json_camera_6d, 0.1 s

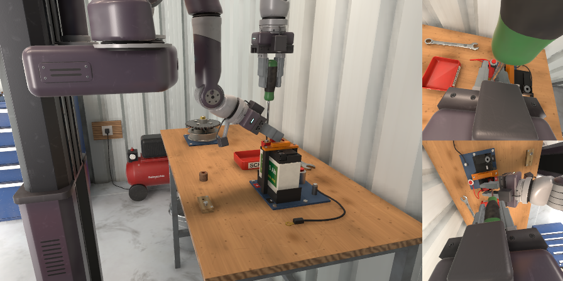R 153 -151 769, 0 95 31, -96 8 -25, 30. L 178 -16 819, 82 44 37, 25 30 -92, 21. Base. Camera 395, -1 -95 -31
{"right": {"position": [0.153, -0.151, 0.769], "rotation": [0.265, 0.300, -0.916, -0.964, 0.083, -0.252], "gripper": 0.030}, "left": {"position": [0.178, -0.016, 0.819], "rotation": [0.514, -0.846, -0.141, 0.250, 0.305, -0.919], "gripper": 0.021}, "base": [0.000, 0.000, 0.000]}

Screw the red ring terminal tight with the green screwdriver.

{"right": {"position": [0.152, -0.153, 0.767], "rotation": [0.691, 0.221, -0.688, -0.723, 0.204, -0.660], "gripper": 0.000}, "left": {"position": [0.177, -0.016, 0.819], "rotation": [0.512, -0.847, -0.142, 0.249, 0.305, -0.919], "gripper": 0.021}, "base": [0.000, 0.000, 0.000]}
